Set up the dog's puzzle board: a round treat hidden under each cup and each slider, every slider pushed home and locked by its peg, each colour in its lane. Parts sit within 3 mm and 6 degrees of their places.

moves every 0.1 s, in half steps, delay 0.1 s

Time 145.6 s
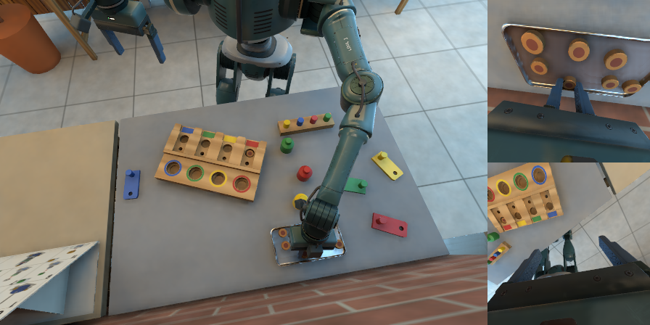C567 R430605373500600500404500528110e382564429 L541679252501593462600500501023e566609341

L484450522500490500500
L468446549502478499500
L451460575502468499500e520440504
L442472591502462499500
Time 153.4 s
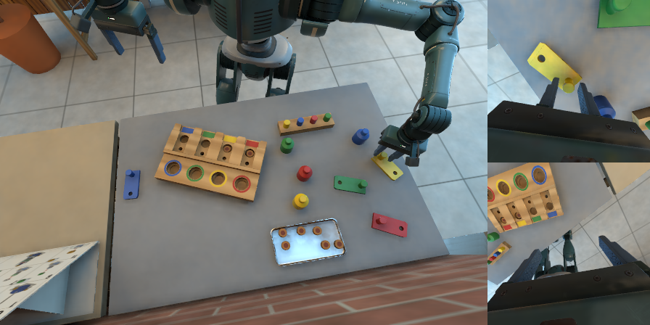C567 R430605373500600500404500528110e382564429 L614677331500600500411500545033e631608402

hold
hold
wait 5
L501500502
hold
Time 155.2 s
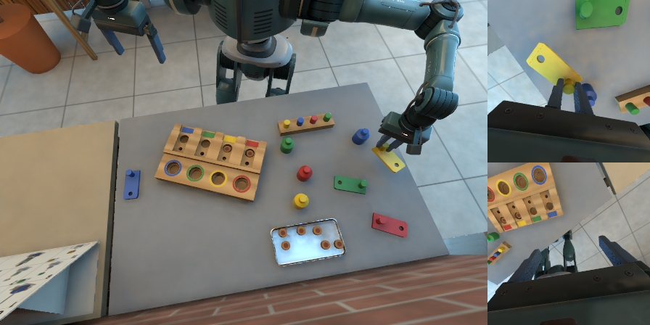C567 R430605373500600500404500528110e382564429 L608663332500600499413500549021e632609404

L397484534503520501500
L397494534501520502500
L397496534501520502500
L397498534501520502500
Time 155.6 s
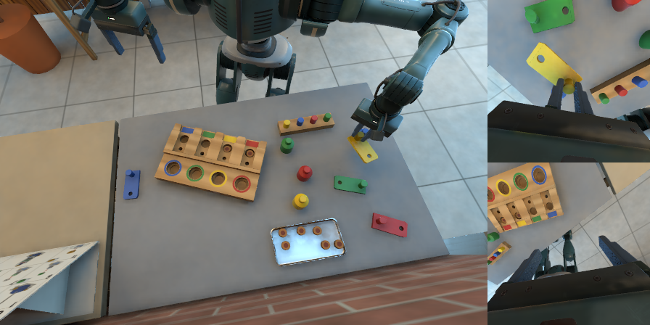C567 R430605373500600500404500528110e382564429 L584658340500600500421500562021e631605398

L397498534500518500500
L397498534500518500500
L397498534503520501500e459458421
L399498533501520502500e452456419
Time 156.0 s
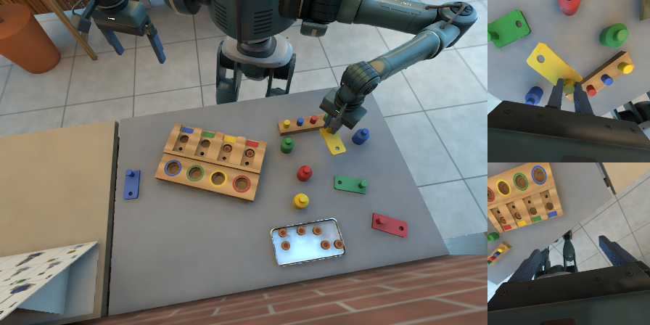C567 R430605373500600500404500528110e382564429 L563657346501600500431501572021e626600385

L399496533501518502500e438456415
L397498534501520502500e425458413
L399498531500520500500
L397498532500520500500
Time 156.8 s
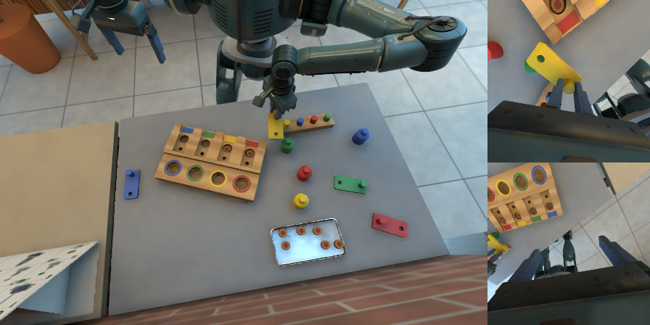C567 R430605373500600500404500528110e382564429 L519656360501600500454500589021e591585351

L396506530501520502500
L403516530500518500500
L412526527500516500500
L440532518499510503500
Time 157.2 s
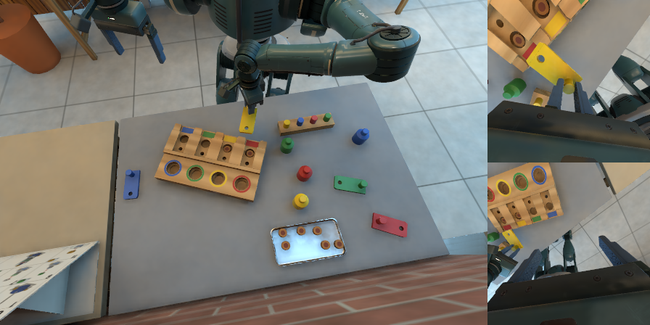C567 R430605373500600500404500528110e382564429 L498658367501600501467500594021e566583343

L469534508499506503500
L490524501
L496512499
hold
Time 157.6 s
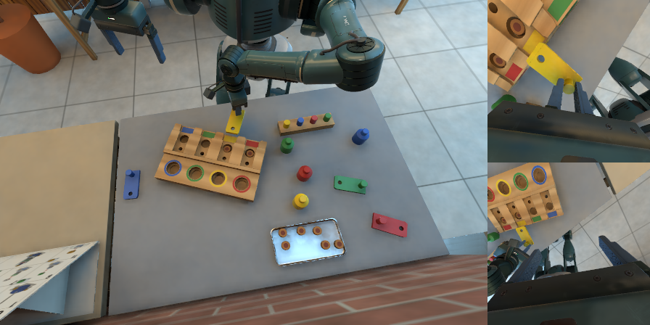C567 R430605373500600500404500528110e382564429 L489664369500600500472500596021e555587342

hold
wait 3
L499512498
L497522497
L495522491502500499500e493510498
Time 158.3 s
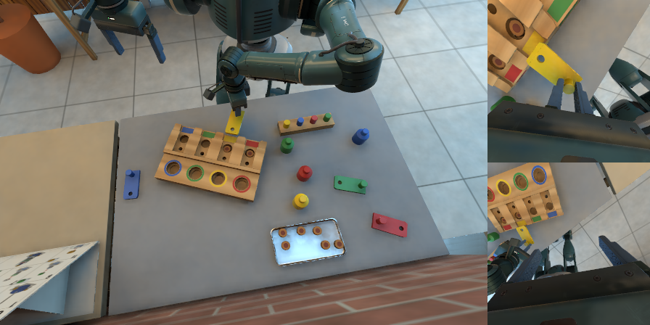C567 R430605373500600500404500528110e381564429 L489666369500600500472500596021e554588341

L493512485e497504499
L494506483e502502499
L493504479501500502500e504502501
L494502475
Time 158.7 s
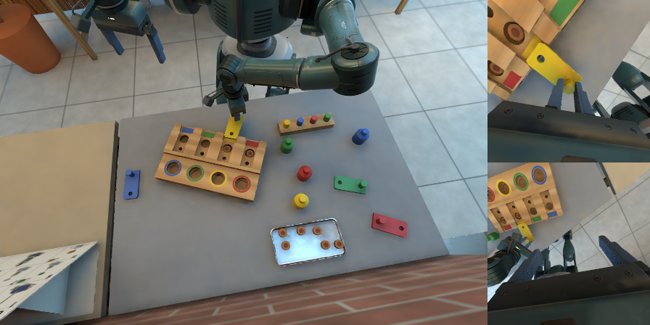C567 R430605373500600500404500528110e381564429 L488669367500600501472499596021e554589341

L493502473
L492502471500500500500
L492502469
L490502463
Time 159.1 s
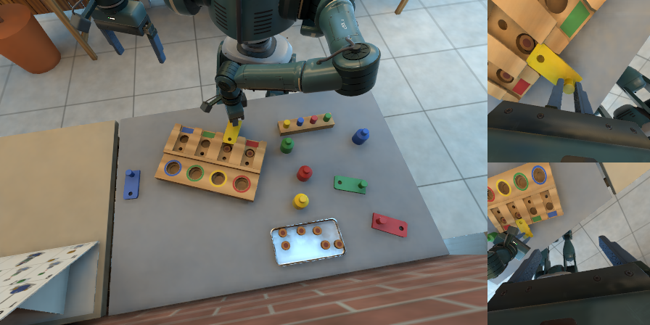C567 R430605373500600500404500528110e382564429 L486669361500600501472499596021e554590341

L488502458498500501500
L487502456
L487502456
L489502459
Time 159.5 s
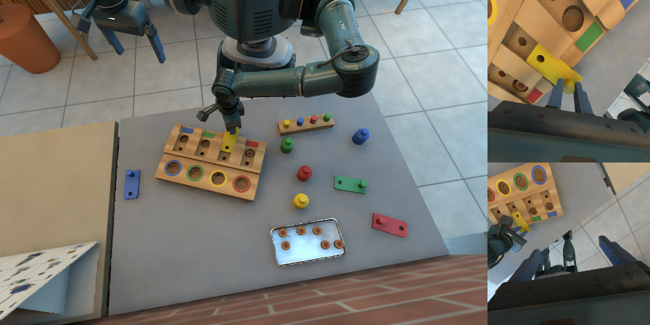C567 R430605373500600500404500528110e382564429 L484669354500600500472500596021e554591341

L489502466
L491502473
L494502481
hold
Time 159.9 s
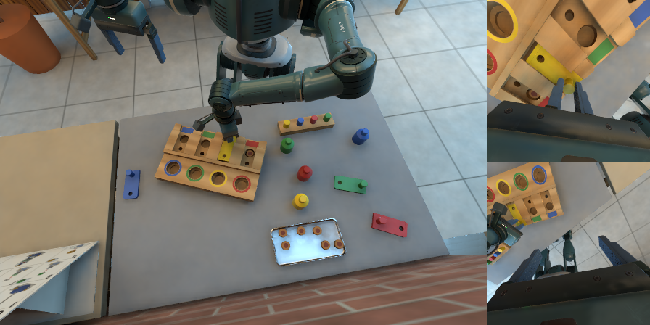C567 R430605373500600500404500528110e382564429 L482669345500600500472500596021e554592341

L497502497
hold
hold
L500500500500500500500
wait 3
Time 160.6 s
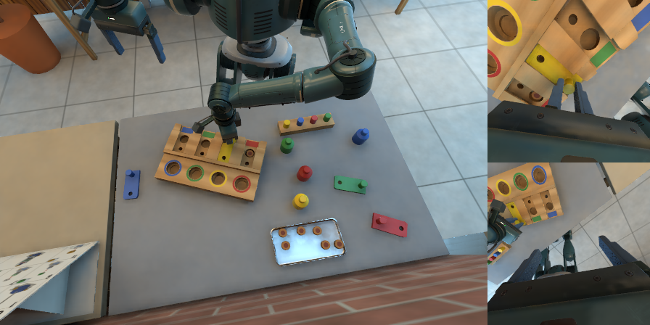C567 R430605373500600500404500528110e382564429 L482669344500600500473500596021e554592341

L500500500500500500511
L498500501
L498500501498500501500
hold
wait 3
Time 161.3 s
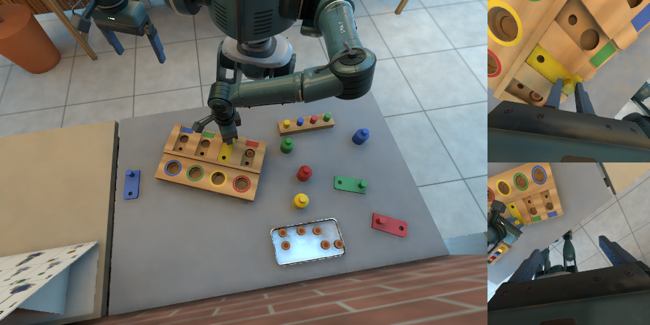C567 R430605373500600500404500528110e382564429 L482669344500600499473501596029e553592341

hold
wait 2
L500478500
L502454499
L508440493
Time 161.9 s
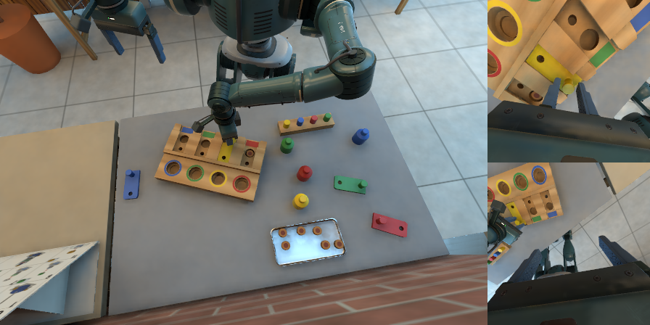C567 R430605373500600500404500528110e382564429 L482668344500600499472501596032e554591341

L523442486500498500500
L553462468500494500500
L582484454502490499506
L596498445502488499500
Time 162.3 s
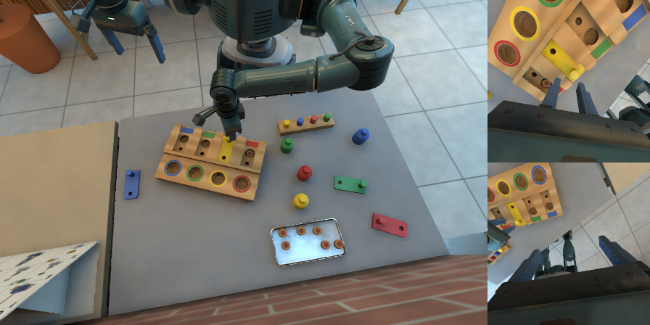C567 R430605373500600500404500528110e382564429 L487657341500600499471501596032e561586342

L595504443500490500500
L595508443500490500500e581504522
L595510443500490500500
L595510443500488500500
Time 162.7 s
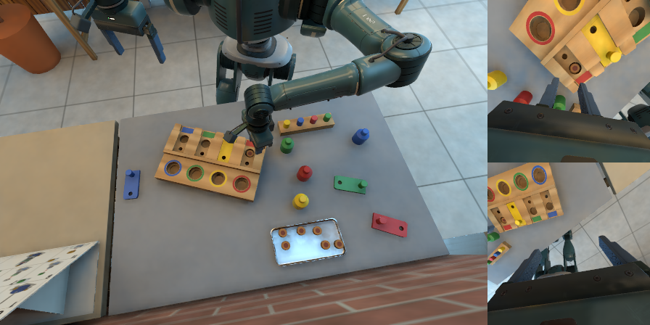C567 R430605373500600500404500528110e382564429 L508657329499600500463500593038e580588345

L595510443499488498500
L596510445499490498500
L595510443500490500500
L595512443500488500500e544512525
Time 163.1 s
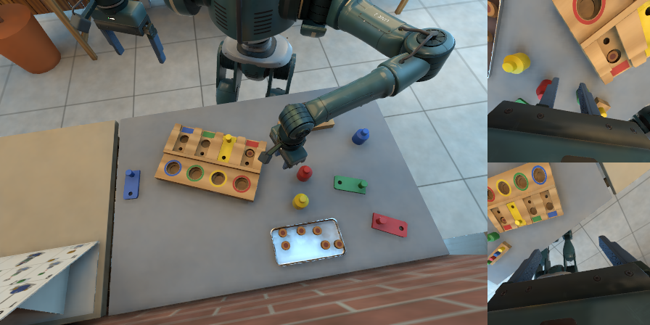C567 R430605373500600500404500528110e382564429 L528659318500600500456500590038e594591351

L595512443499488498500e535506522
L595508443497490499500
L595508443498490501500
L595510443500490500500
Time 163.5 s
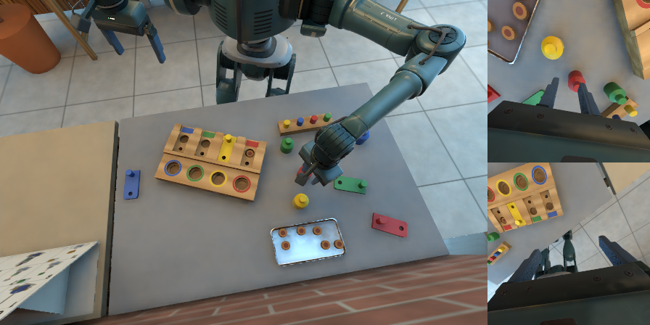C567 R430605373500600500404500528110e382564429 L546661307500600500450500586038e602593356

L595512443500490500500
L595510443499488498500
L595510443499488498500
L594510441500490500500
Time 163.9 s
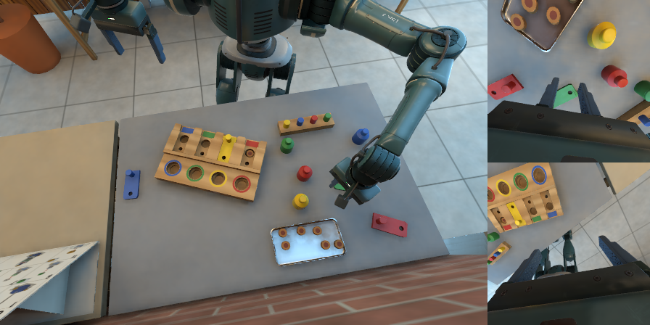C567 R430605373500600500404500528110e382564429 L569664294500600500442500582038e605596359

L593512444498490501500e484510484
L593514444497490499500e474510479
L586516447497490499500
L565518460499492498500
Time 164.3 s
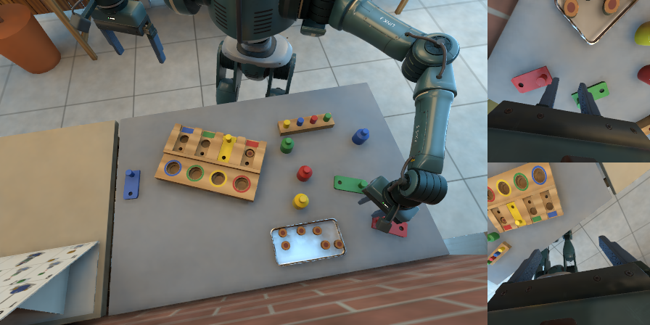C567 R430605373500600500404500528110e382564429 L589666283499600500436499577038e602598355

L542516474499494498500
L520512485
L506508494
hold
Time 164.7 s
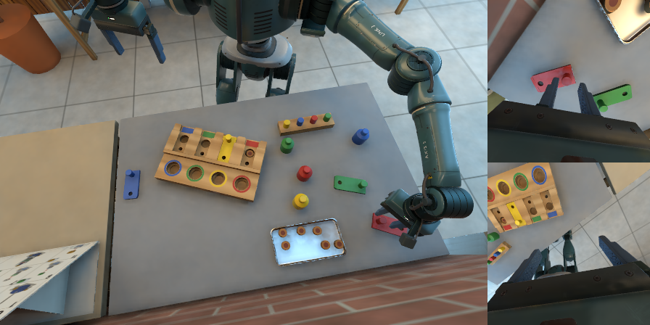C567 R430605373500600500404500528110e382564429 L599669277500600501433500574038e595602351

L500502500
hold
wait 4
L499500498
hold
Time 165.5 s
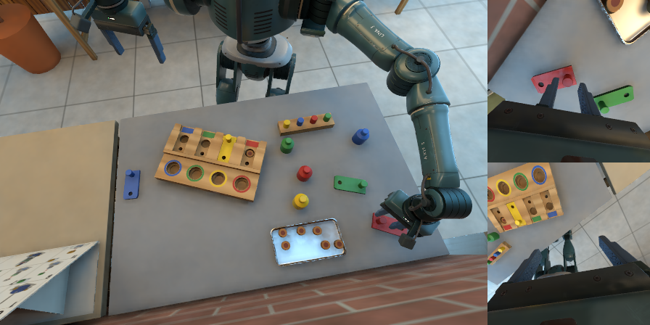C567 R430605373500600500404500528110e382564429 L599670277500600500433500574038e595603351

hold
hold
L496496493
L491492486500502500500
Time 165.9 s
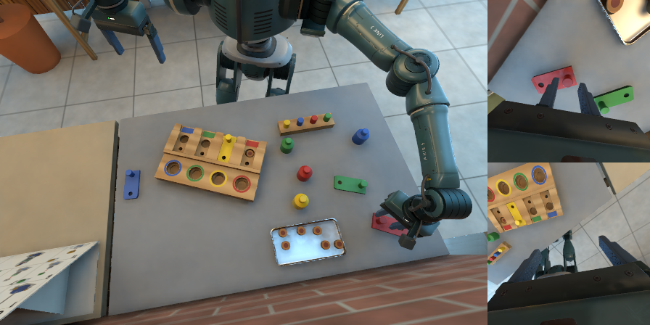C567 R430605373500600500404500528110e382564429 L599670277500600500433500574038e594603350

L492496488
L496502495
hold
L500502500
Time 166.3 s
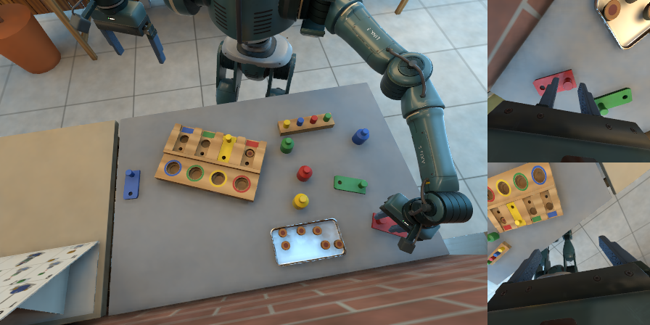C567 R430605373500600500404500528110e382564429 L598669275500600500433500575038e591604348

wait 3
L500498500
L500496500
L500498500
L500502500
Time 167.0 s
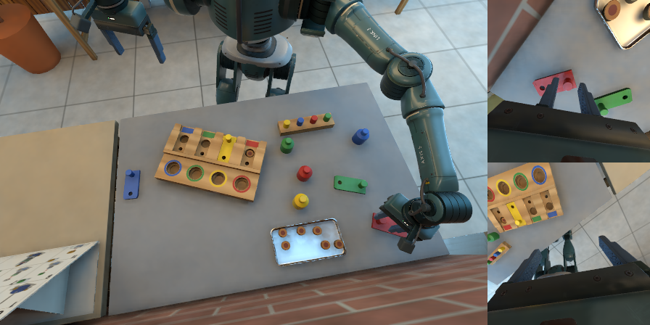C567 R430605373500600500404500528110e382564429 L598669275500600500433500575038e591603349

L500504500
hold
hold
hold
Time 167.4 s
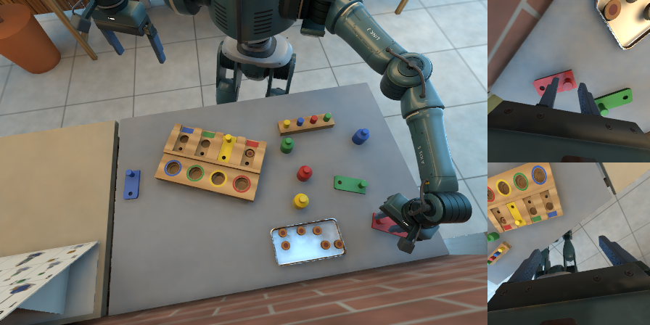C567 R430605373500600500404500528110e382564429 L598670275500600500433500575038e591604348

hold
L500498500
L500496500
L500498500
L500502500
hold
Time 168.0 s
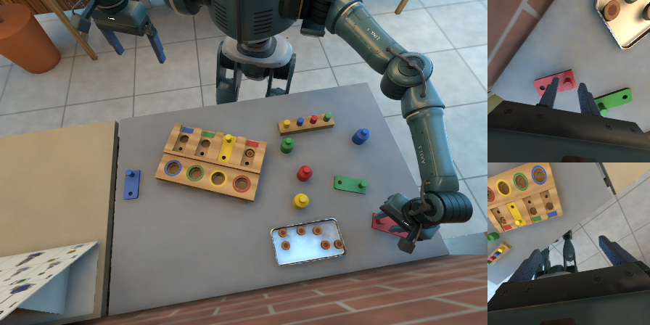C567 R430605373500600500404500528110e382564429 L598669275500600500433500575038e591603349

L500502500
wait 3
L500498500
L500496500
hold
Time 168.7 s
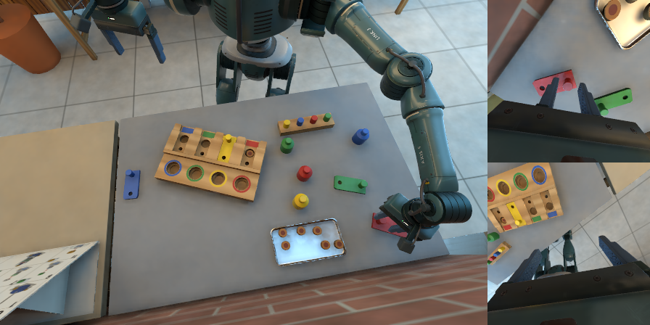C567 R430605373500600500404500528110e382564429 L598669275500600500433500575038e591604348

L500502500
hold
hold
hold
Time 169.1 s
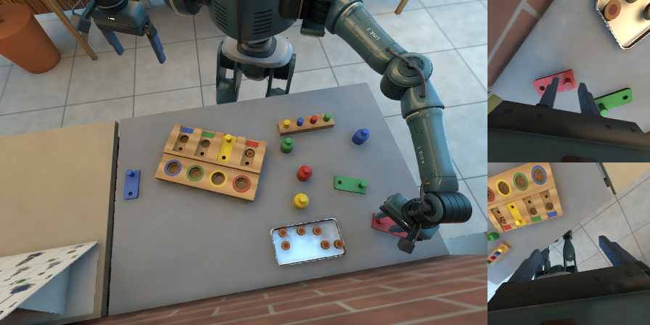C567 R430605373500600500404500528110e382564429 L598669275500600500433500575038e591604348

L500502500
hold
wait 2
L500496500
L500494500
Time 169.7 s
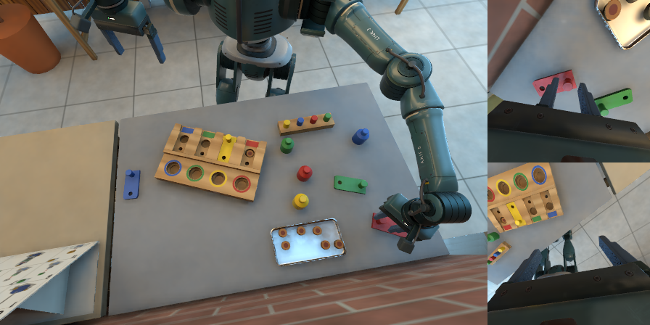C567 R430605373500600500404500528110e382564429 L598670275500600500433500575038e591604348

L500498500
L500502500
L500504500
hold
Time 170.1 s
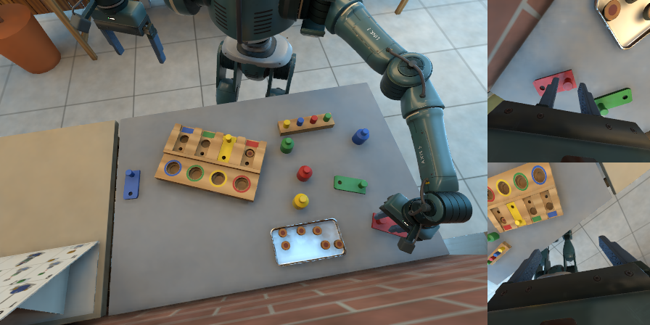C567 R430605373500600500404500528110e382564429 L598669275500600500433500575038e591604348

hold
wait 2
L507508508
L514514516500498500500
L513522513
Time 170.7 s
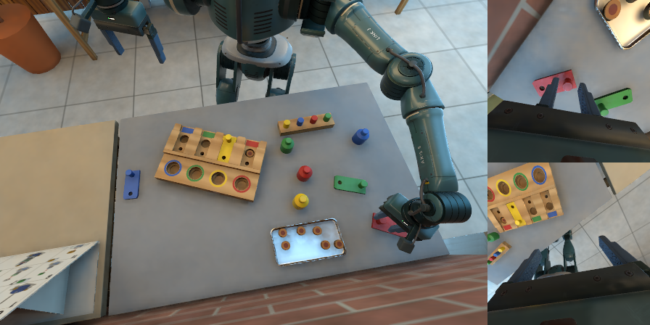C567 R430605373500600500404500528110e382564429 L598670275500600500434500575038e592604349

L506526506
L501526502
L500522500500500500475
L500514500
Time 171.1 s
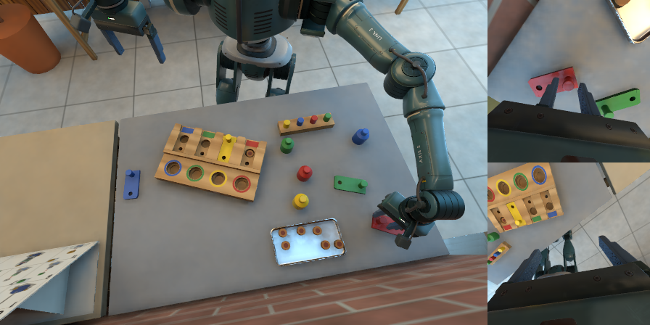C567 R430605373500600500404500528110e382564429 L600675277500600500433500574038e594605350

hold
L499500498
hold
hold
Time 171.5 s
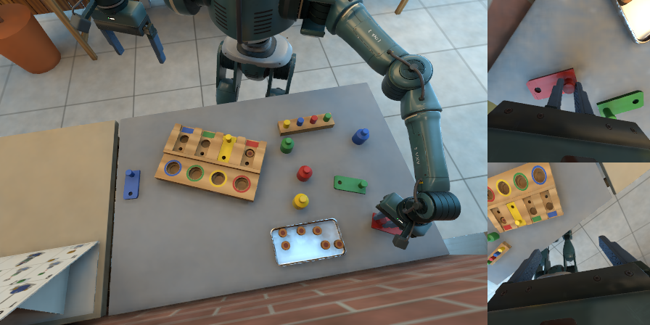C567 R430605373500600500404500528110e382564429 L600677277500600500433500574021e593607350

hold
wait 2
L500478500
L497452503500502500500
L483430518500510500500
